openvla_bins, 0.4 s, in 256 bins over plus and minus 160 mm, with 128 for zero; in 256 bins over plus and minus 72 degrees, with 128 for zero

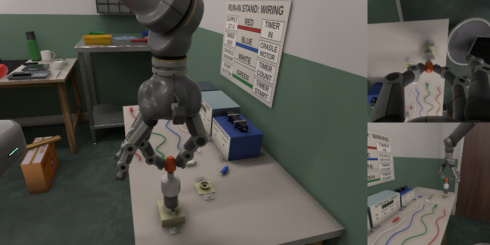R -27 73 498, -2 90 44, -99 5 -14, 17, tips 0 -21 175, 30 94 176, 0 19 177, -30 103 174. Camera 1221, 2 -90 -44

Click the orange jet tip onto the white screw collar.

128 131 129 128 128 128 4 128 128 128 128 128 128 128 128 128 128 128 128
